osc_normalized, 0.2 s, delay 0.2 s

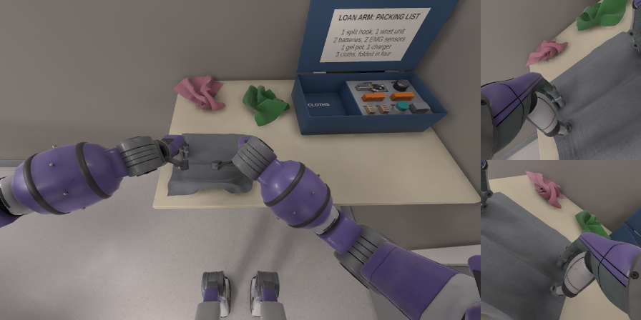R 446 -15 775, 0 1 -100, 100 -2 0, 33, tips 15 21 125, 21 69 126, 5 69 125, -12 68 121. L 450 184 775, 0 0 -100, -100 4 0, 32, tips 15 -21 125, 21 -69 126, 4 -68 125, -13 -67 122. Base. Head 0 60. Camera 155 0 1286, 50 0 -87, 0 -100 0

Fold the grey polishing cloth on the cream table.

[0.000, 0.000, 0.000, 0.000, 0.000, 0.000, 0.62, 0.002, 0.016, -0.002, 0.000, -0.022, -0.002, -0.001, -0.020, 0.000, 0.000, -0.015, 0.000, 0.001, -0.002, -0.003, 0.000, 0.000, 0.000, 0.65, -0.001, -0.002, -0.005, 0.000, 0.018, -0.005, 0.000, 0.019, 0.000, 0.000, 0.019, 0.000, 0.000, 0.000, 0.000, 0.000, 0.000]
